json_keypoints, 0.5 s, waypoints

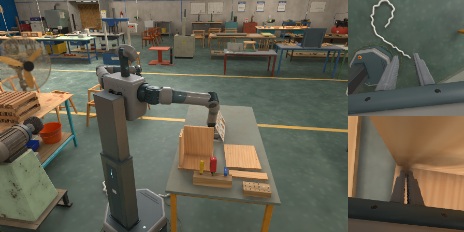R 506 -449 39, -31 -17 -94, -48 88 -1, 6. L 560 419 354, 0 0 -100, 100 -1 0, 36. Base. Camera -1016 -1286 1220, 70 56 -44, 62 -78 -1
{"right": {"points": [542.8, -427.8, 151.2, 512.4, -460.1, 39.0, 499.8, -437.2, 38.8]}, "left": {"points": [560.0, 419.4, 474.3, 588.3, 418.5, 354.4, 532.4, 419.1, 354.3]}, "base": [0.0, 0.0, 0.000]}

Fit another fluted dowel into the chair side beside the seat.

{"right": {"points": [542.4, -428.4, 148.0, 514.5, -464.2, 35.4, 497.1, -432.6, 35.5]}, "left": {"points": [562.8, 417.5, 473.7, 590.8, 416.8, 353.7, 534.9, 417.4, 353.7]}, "base": [0.0, 0.0, 0.001]}
